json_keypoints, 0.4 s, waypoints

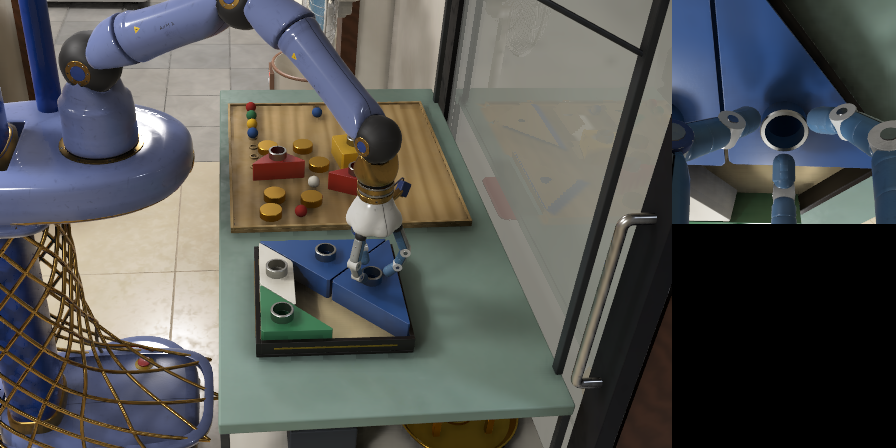R 541 -336 916, 4 0 -100, 31 -95 1, 38, tips 0 -27 145, 23 14 146, -23 13 145. Base. Camera 311 -1436 1796, 12 81 -58, 99 -11 5
{"arm": {"points": [536.2, -335.5, 1036.0, 531.6, -308.0, 915.7, 549.6, -363.4, 916.5], "thumb": [0.0, -27.5, 145.2], "index": [23.2, 14.2, 145.6], "middle": [-23.3, 13.4, 145.4]}, "base": [0.0, 0.0, 0.000]}

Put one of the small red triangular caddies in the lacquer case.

{"arm": {"points": [493.5, -196.5, 1067.9, 484.3, -158.2, 947.6, 506.8, -235.5, 948.2], "thumb": [0.0, -39.1, 145.9], "index": [33.4, 19.4, 146.3], "middle": [-33.5, 19.2, 146.1]}}
